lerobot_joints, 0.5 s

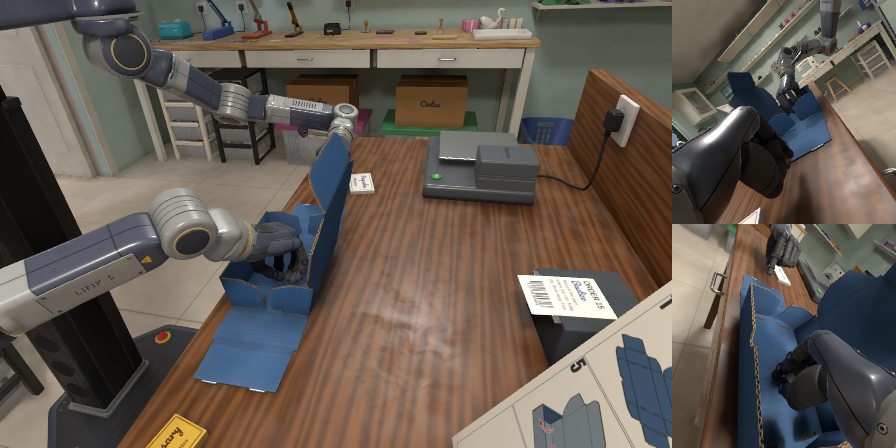R joints 45 49 -83 96 66 -55 -23, 473 -26 16, 7 15 -99, 44 88 17, 0, tips 12 42 120, 23 49 125, 2 51 124, -13 51 122, -27 53 109. L joints 61 56 -76 51 129 -94 -102, 477 255 33, 4 -62 -78, -4 78 -62, 0, tips 21 -44 80, 17 -47 124, 6 -44 75, -10 -40 67, -22 -38 60. Torso joints 480. Base. Camera 707 -505 448, -22 81 -54, 97 23 -4
{"right_j1.pos": 45.5, "right_j2.pos": 48.8, "right_j3.pos": -83.4, "right_j4.pos": 96.0, "right_j5.pos": 66.0, "right_j6.pos": -55.1, "right_j7.pos": -23.2, "right_grip.pos": 0, "right_thumb_x.pos": 11.6, "right_thumb_y.pos": 41.9, "right_thumb_z.pos": 119.9, "right_index_x.pos": 22.8, "right_index_y.pos": 48.5, "right_index_z.pos": 125.1, "right_middle_x.pos": 2.1, "right_middle_y.pos": 50.8, "right_middle_z.pos": 124.3, "right_ring_x.pos": -12.7, "right_ring_y.pos": 50.8, "right_ring_z.pos": 121.8, "right_little_x.pos": -27.0, "right_little_y.pos": 52.5, "right_little_z.pos": 109.0, "left_j1.pos": 60.5, "left_j2.pos": 56.3, "left_j3.pos": -75.9, "left_j4.pos": 51.4, "left_j5.pos": 129.4, "left_j6.pos": -93.8, "left_j7.pos": -102.3, "left_grip.pos": 0, "left_thumb_x.pos": 21.3, "left_thumb_y.pos": -44.3, "left_thumb_z.pos": 80.1, "left_index_x.pos": 17.4, "left_index_y.pos": -46.7, "left_index_z.pos": 124.2, "left_middle_x.pos": 6.1, "left_middle_y.pos": -43.5, "left_middle_z.pos": 74.8, "left_ring_x.pos": -9.8, "left_ring_y.pos": -40.0, "left_ring_z.pos": 66.5, "left_little_x.pos": -21.9, "left_little_y.pos": -38.5, "left_little_z.pos": 59.6, "t1.pos": 480.4, "forward.pos": 0.0, "left.pos": 0.0, "turn_left.pos": 0.0}

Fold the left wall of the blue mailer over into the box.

{"right_j1.pos": 45.5, "right_j2.pos": 48.4, "right_j3.pos": -84.1, "right_j4.pos": 94.3, "right_j5.pos": 65.7, "right_j6.pos": -55.2, "right_j7.pos": -24.1, "right_grip.pos": 0, "right_thumb_x.pos": 10.8, "right_thumb_y.pos": 45.9, "right_thumb_z.pos": 118.8, "right_index_x.pos": 21.7, "right_index_y.pos": 45.3, "right_index_z.pos": 124.1, "right_middle_x.pos": 1.4, "right_middle_y.pos": 51.7, "right_middle_z.pos": 126.3, "right_ring_x.pos": -12.7, "right_ring_y.pos": 51.7, "right_ring_z.pos": 121.8, "right_little_x.pos": -27.1, "right_little_y.pos": 53.1, "right_little_z.pos": 109.0, "left_j1.pos": 60.1, "left_j2.pos": 55.4, "left_j3.pos": -75.9, "left_j4.pos": 50.8, "left_j5.pos": 128.7, "left_j6.pos": -93.3, "left_j7.pos": -103.1, "left_grip.pos": 0, "left_thumb_x.pos": 21.3, "left_thumb_y.pos": -44.4, "left_thumb_z.pos": 80.1, "left_index_x.pos": 17.0, "left_index_y.pos": -47.4, "left_index_z.pos": 124.7, "left_middle_x.pos": 6.1, "left_middle_y.pos": -43.2, "left_middle_z.pos": 75.2, "left_ring_x.pos": -9.6, "left_ring_y.pos": -39.8, "left_ring_z.pos": 67.0, "left_little_x.pos": -21.8, "left_little_y.pos": -38.4, "left_little_z.pos": 59.5, "t1.pos": 479.5, "forward.pos": 0.0, "left.pos": -0.2, "turn_left.pos": 0.0}
